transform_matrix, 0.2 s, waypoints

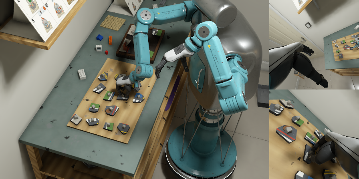R 522 -11 39, 0 1 -100, 80 -60 0, 4, tips 15 32 124, 16 60 125, 6 43 74. L 388 310 475, 0 0 -100, -100 0 0, 96, tips 15 12 123, 21 -106 124, 4 -106 125. Base. Camera 781 1353 1509, -16 -68 -72, -98 21 2
right matrix: 0.600 0.800 0.000 0.522 0.800 -0.600 0.007 -0.011 0.006 -0.004 -1.000 0.039; gripper: 0.004; thumb: 0.015 0.032 0.124; index: 0.016 0.060 0.125; middle: 0.006 0.043 0.074
left matrix: -0.001 -1.000 -0.004 0.388 -1.000 0.001 0.000 0.310 0.000 0.004 -1.000 0.475; gripper: 0.096; thumb: 0.015 0.012 0.123; index: 0.021 -0.106 0.124; middle: 0.004 -0.106 0.125
base: 0.000 0.000 0.000

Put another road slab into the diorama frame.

right matrix: 0.604 0.797 0.000 0.522 0.797 -0.604 0.007 -0.012 0.006 -0.004 -1.000 0.055; gripper: 0.002; thumb: 0.015 0.034 0.123; index: 0.016 0.059 0.125; middle: 0.006 0.043 0.073
